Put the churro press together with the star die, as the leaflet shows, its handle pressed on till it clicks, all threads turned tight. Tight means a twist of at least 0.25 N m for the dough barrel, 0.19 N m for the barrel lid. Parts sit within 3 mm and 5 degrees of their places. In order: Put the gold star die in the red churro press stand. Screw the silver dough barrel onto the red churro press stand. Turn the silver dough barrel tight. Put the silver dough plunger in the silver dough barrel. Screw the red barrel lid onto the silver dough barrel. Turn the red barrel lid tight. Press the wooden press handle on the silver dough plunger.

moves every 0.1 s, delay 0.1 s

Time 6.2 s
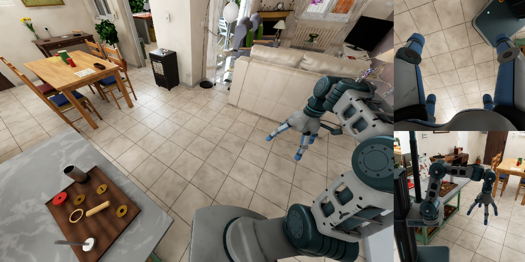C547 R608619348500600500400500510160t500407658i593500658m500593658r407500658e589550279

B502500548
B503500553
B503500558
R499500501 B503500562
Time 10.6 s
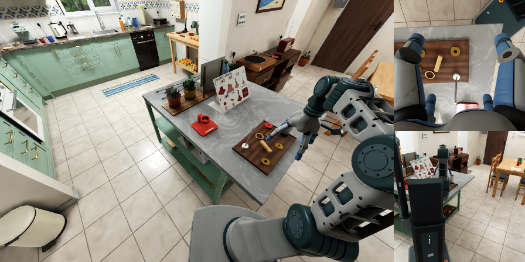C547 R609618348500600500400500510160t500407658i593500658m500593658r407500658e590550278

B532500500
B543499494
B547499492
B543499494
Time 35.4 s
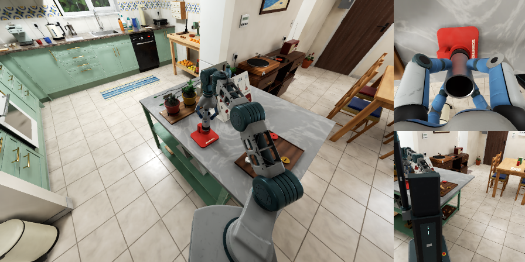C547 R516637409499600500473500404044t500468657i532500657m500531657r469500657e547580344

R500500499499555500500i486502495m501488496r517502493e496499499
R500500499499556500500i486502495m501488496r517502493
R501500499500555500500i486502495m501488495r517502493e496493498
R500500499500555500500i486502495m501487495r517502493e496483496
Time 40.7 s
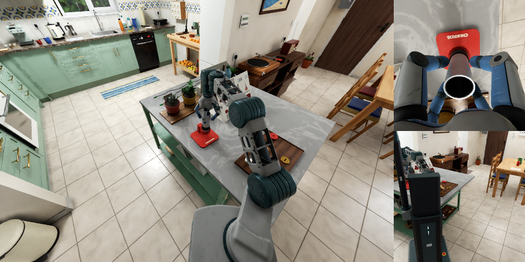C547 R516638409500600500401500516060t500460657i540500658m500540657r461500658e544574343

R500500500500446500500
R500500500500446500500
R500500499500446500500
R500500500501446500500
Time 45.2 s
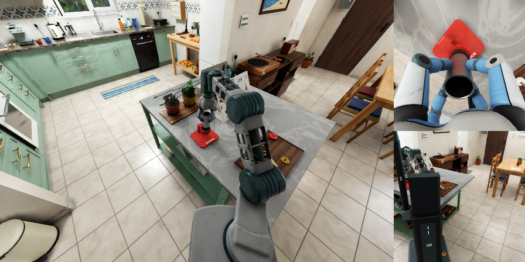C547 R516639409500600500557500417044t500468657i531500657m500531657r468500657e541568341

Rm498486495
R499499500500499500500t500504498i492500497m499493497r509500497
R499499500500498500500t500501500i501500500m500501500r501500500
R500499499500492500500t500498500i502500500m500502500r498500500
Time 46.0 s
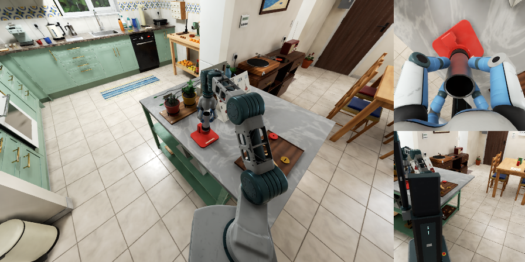C547 R516638409500600500586500448057t500461657i538500658m500538657r462500658e541569342

R500500500500448500500i501500500m500502500
R501500500500447500500
R501500500500447500500e503505502
R500500500500447500500
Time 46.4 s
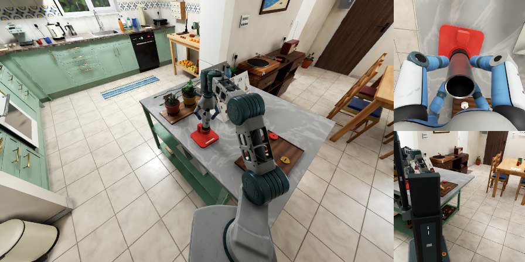C547 R516638409500600500599500513059t500461657i540500658m500539657r460500658e542569342

R500500500500447500500
R500500500499447500500
R500500500499448500500
R500500500500448500500e503506501
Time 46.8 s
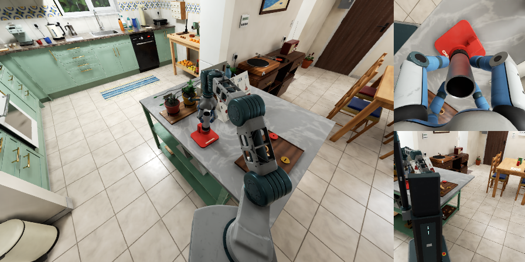C547 R516638409500600500561500579060t500461657i540500658m500539657r460500658e543571342

R500500500500447500500
R500500500500447500500
R500500500500447500500
R500500500500448500500
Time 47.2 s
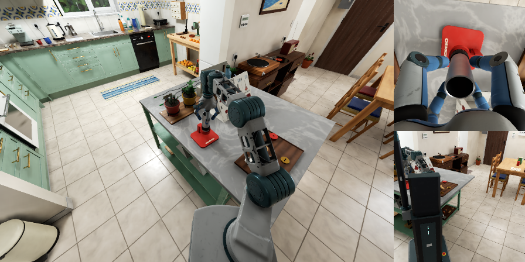C547 R516639409500600500479500598060t500461657i540500658m500539657r460500658e544573342

R500499500500448500500e501505501
R500500500500447500500
R500500500500447500500
R500500500500447500500
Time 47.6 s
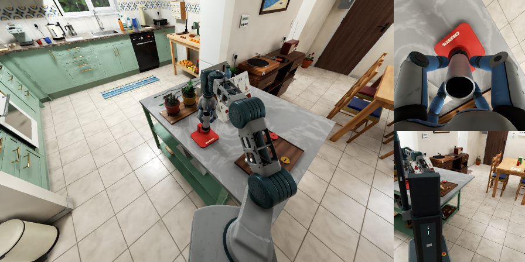C547 R516639409500600500423500563060t500461657i540500658m500539657r460500658e544574342

R500500500500447500500
R500500500500448500500
R500500500500448500500
R500500500500447500500
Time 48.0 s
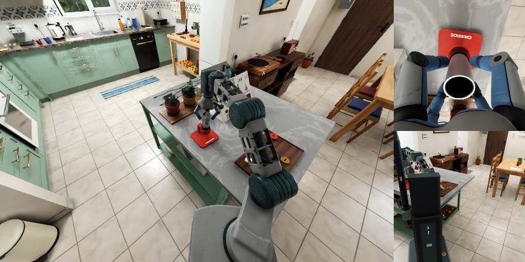C547 R516639409500600500400500491060t500461657i540500658m500539657r460500658e545575343

R500500500500447500500
R500500500500448500500
R500500500501448500500e499501500
R500500500501459500500
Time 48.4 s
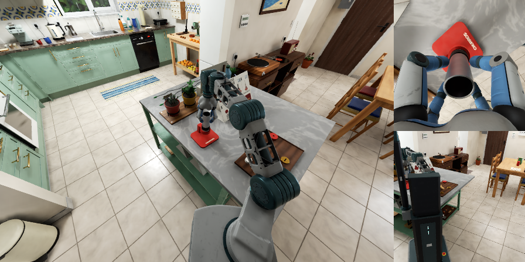C547 R516639409500600500442500418060t500461657i540500658m500539657r460500658e545577343

R500500499500479500500
R500500500
hold
hold
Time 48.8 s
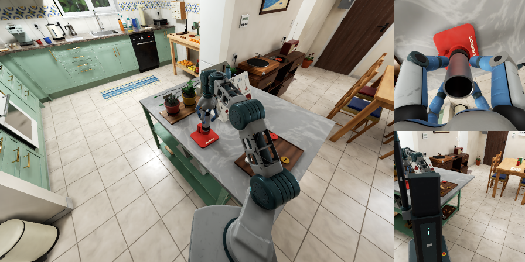C547 R516639409500600500459500409060t500461657i540500658m500539657r460500658e545577343

Rt500504500i495500500m500496500r506500500
R500500500500501500500
R500500500500502500500t500504500i495500500m500496500r506500500
R500500500500505500500t500504500i495500500m500496500r506500500
R501500500500513500500t500504500i495500500m500496500r506500500
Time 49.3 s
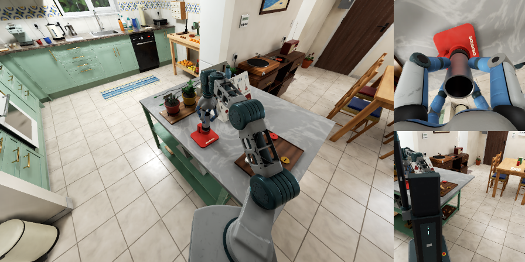C547 R516639409500600500457500410052t500465657i535500658m500536657r466500658e545577343

R501499500500524500500t500504501i495500500m500496501r501500500
R500499499500537500500t500498500i500500499m500496500e500500500
R500500499500547500500t500501499i496500498m500497499r506500498
R500500500500551500500t500506498i490500497m500492497r513500496
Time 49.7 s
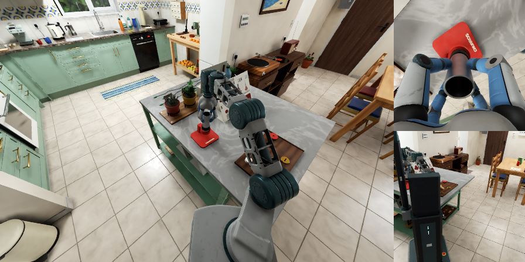C547 R516638409500600500430500429047t500467658i533500658m500533658r467500658e545576343

R500500500500552500500t500511497i485500495m500487495r518500494e499499501
R500500500500553500500t500511496i484500494m500486494r519500492
R501500500500553500500i484500494
R500500500500552500500
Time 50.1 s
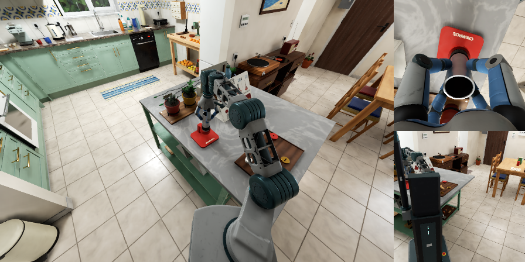C547 R516639409500600500400500497044t500468657i531500657m500531657r468500658e544575343

R501499500500552500500r518500493e500500500
R501499499500553500500
R501500499500553500500
R501500499500552500500
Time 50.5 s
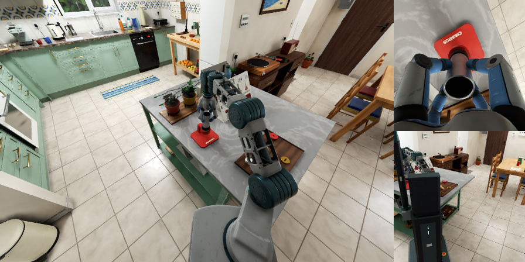C547 R516639409500600500433500574044t500468657i531500657m500531657r468500658e544574342

R500499499500552500500
R500499499499553500500
R501500499500553500500
R501500499500552500500
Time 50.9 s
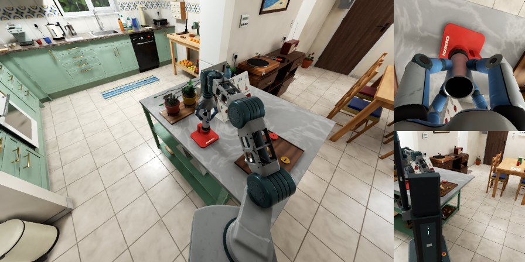C547 R516639409500600500504500600044t500468657i531500657m500531657r468500658e543573342

R501499499500552500500
R500499499500553500500
R500500499500553500500
R500500499500552500500
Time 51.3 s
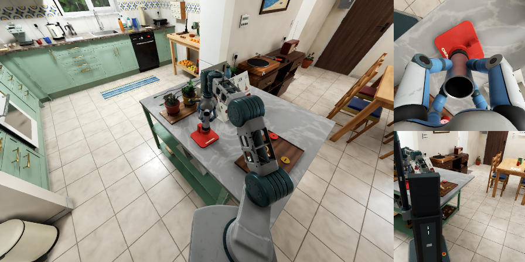C547 R516639409500600500565500576044t500468657i531500657m500531657r468500658e543572342

R500499499500552500500
R500499499500552500500
R500500499500552500500
R500500499500553500500e500498499
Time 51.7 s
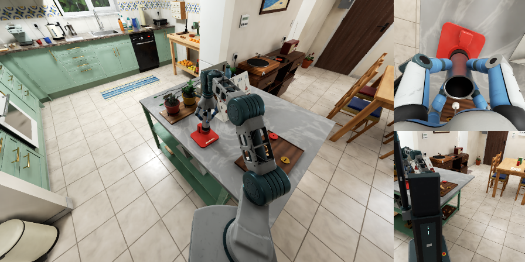C547 R516639409500600500600500510044t500468657i531500657m500531657r468500658e542570342

R500499499500553500500
R500499499500552500500
R500499499500549500500
R500499499500531500500
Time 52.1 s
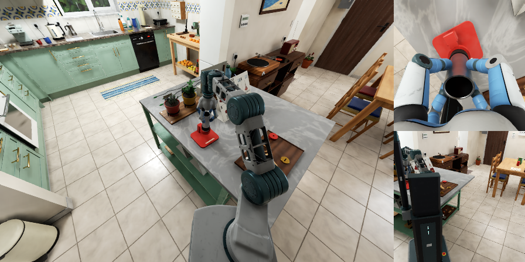C547 R516639409500600500578500438044t500468657i531500657m500531657r468500658e542569342

R500499499500512500500
hold
hold
R499499499500498500500t500507498i488499496m499490496r514499495
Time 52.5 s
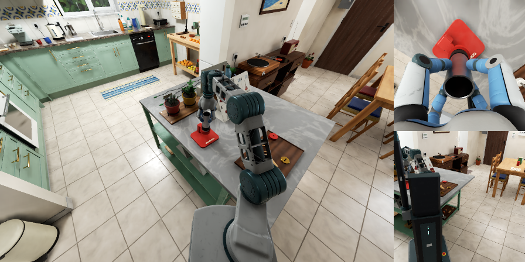C547 R516639409500600500557500418044t500468657i531500657m500531657r468500658e541568342

R499499499500496500500t500502500i496500499m500496499r505500499
R499499499500487500500t500499500i501500500m500501500r499500500
R499500500500476500500t500497500i503500500m500503500r497500500e502504501
R500500500500462500500t500495500i504500500m500505500r495500500
